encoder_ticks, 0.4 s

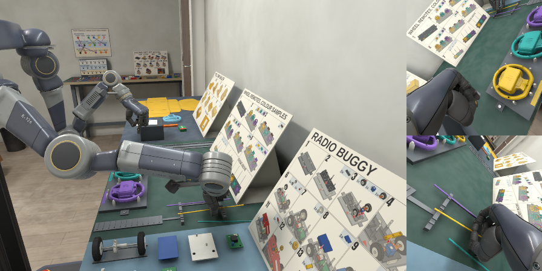R joints 26 63 -35 21 74 -84 -108, 626 -262 6, 14 9 -99, 6 99 10, 0, tips 18 39 105, 20 51 108, 7 44 66, -9 40 59, -21 39 53. L joints 38 13 -20 121 32 -104 -32, 405 224 98, 0 -1 -100, -86 50 0, 0, tips 21 -44 80, 17 -48 125, 6 -43 75, -10 -40 66, -22 -39 60. Torso joints 562. Base. Camera 492 -911 473, 15 93 -34, 99 -17 -2
2341,2765,1655,2291,2893,1090,814,0,18,39,105,20,51,108,7,44,66,-9,40,59,-21,39,53,2480,2195,1826,3427,2416,869,1686,0,21,-44,80,17,-48,125,6,-43,75,-10,-40,66,-22,-39,60,562,0,0,2048

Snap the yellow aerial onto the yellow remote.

2369,2743,1652,2388,2883,1061,872,0,18,42,105,20,48,106,7,44,67,-10,41,60,-21,40,54,2480,2194,1826,3428,2416,868,1686,0,21,-44,80,17,-48,124,6,-43,75,-10,-40,66,-22,-39,60,562,0,0,2048
